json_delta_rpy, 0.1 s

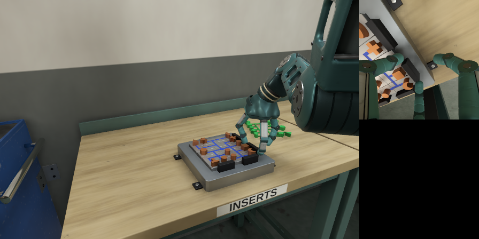R 429 -152 60, 0 0 -100, -83 -56 0, 65, tips 0 -41 152, 33 19 152, -37 21 152. Base. Camera -48 224 366, 90 -24 -36, -27 -96 -5

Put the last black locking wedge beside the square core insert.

{"arm": {"grip": 0.48}}
